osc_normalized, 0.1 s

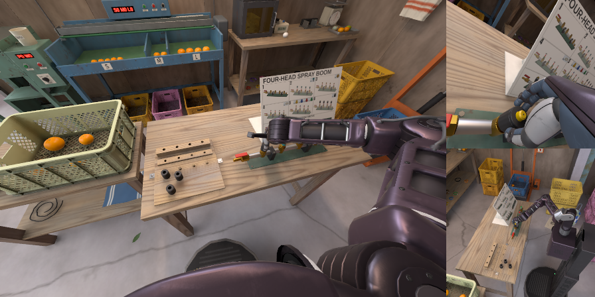R 479 -247 102, 0 0 -100, 90 -44 0, 32, tips 12 18 104, 20 63 105, 5 62 105, -8 33 50, -18 33 45. Base. Head -9 52. Camera 126 -14 574, 61 -10 -79, -16 -99 0

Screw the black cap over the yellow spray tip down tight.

[0.000, -0.005, 0.003, -0.008, -0.006, 0.321, 0.17, -0.001, -0.011, 0.000, 0.000, 0.000, 0.000, 0.000, 0.000, 0.000, 0.000, 0.000, 0.012, -0.001, 0.000, 0.006, 0.000, 0.000, 0.000, 0.000, 0.000]
